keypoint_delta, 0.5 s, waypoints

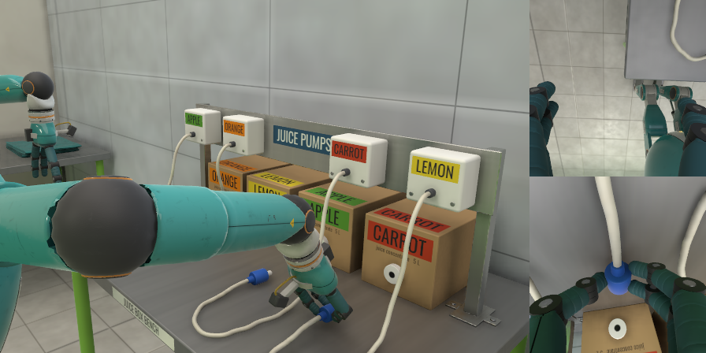R 113 437 716, 33 86 39, -64 -10 76, 20, tips 0 -18 144, 12 19 146, -12 18 146. L -561 329 1168, -1 100 0, 66 1 -75, 126, tips 0 75 145, 12 -74 147, -12 -74 147. Base. Camera 469, 0 27 96, 100 -1 0

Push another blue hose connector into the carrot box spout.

R544508466499497502522501483t500529483i500473488m500476489 L500500500
